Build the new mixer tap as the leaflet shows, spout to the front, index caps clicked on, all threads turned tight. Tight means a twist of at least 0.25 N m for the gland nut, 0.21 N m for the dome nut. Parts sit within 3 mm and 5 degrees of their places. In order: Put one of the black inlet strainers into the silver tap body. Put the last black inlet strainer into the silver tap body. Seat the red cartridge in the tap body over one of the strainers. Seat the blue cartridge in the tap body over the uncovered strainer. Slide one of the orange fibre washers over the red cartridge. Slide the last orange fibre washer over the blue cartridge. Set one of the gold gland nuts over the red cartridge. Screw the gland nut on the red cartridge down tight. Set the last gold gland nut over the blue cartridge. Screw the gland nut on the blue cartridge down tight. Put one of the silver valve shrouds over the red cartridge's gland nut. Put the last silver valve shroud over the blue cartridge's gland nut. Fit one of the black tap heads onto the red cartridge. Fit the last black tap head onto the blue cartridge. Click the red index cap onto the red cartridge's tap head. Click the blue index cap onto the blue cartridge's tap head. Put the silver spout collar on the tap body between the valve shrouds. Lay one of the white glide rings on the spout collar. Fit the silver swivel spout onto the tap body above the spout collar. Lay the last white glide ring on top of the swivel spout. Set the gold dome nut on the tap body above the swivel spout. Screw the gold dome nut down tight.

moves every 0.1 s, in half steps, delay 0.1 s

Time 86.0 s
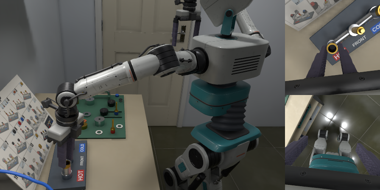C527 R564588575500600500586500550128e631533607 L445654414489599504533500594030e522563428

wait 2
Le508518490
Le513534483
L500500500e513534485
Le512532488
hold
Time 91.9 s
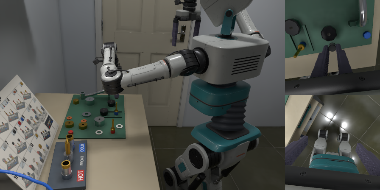C527 R564588575500600500586500550128e631533607 L476657550514599502495499600019e479605478

L455474384500512498500
L456478386500512500500
L453480385498514500500e544388434
L453482383498514500500e547412448
L453484383500514500500
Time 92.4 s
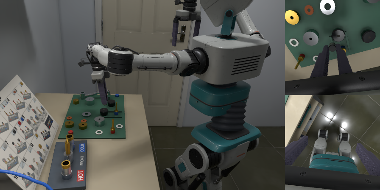C527 R564588575500600500586500550128e631533607 L464651518515599499508500600019e488575454

L453488383500514500500
L453490383498514500500
L453492383498514500500
L453492383498514500500
L453494385498514500500
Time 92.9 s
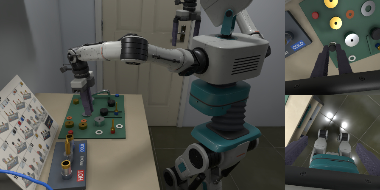C527 R564588575500600500586500550128e631533607 L451648485515599498521499598019e499561445

L456498386498514500500
L457502394498512500500
L462506406498512500500
L473510432498510500500
L484512460
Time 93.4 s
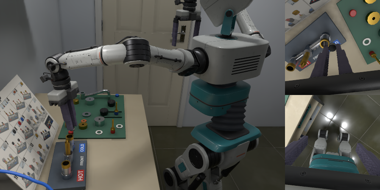C527 R564588575500600500586500550128e631533607 L440648456515599496532499595019e501562442

L493508483
L497502496498502502500
hold
L500500500
L500502500
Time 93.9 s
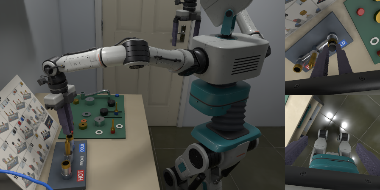C527 R564588575500600500586500550128e631533607 L438649452514599495534500594019e500563442

L500508502
L502512502
L502512502
L500510502
L500512500
